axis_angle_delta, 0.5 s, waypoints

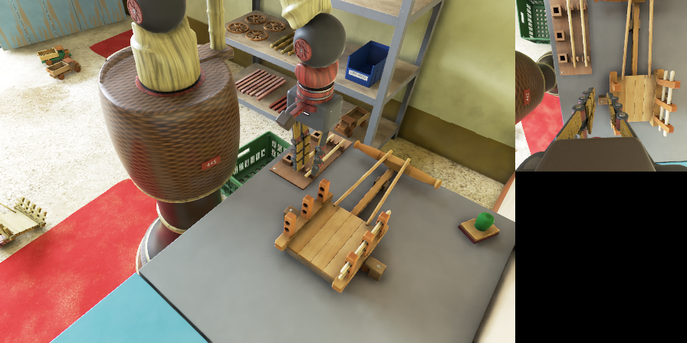R 475 90 148, -1 6 -100, 98 19 1, 24. Base. Camera 856 -344 689, -56 43 -71, 61 79 0

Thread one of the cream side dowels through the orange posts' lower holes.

position: -6.3 9.9 -4.0; rotation: 0.98 0.21 0.00 4.7
base: 0.0 0.0 0.0
